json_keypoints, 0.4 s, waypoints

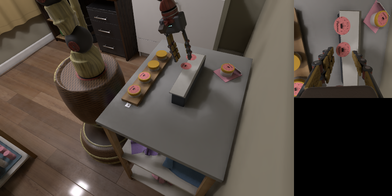R 532 -69 119, 32 -13 -94, 87 -35 35, 48. Base. Camera 476 -729 601, -12 64 -76, 99 10 -7
{"arm": {"points": [493.4, -53.6, 231.3, 502.7, -57.3, 107.0, 561.6, -81.4, 130.7]}, "base": [0.0, 0.0, 0.000]}

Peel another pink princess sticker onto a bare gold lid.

{"arm": {"points": [505.8, -58.8, 193.0, 515.0, -62.5, 68.7, 574.0, -86.5, 92.3]}, "base": [0.2, 0.1, 0.000]}
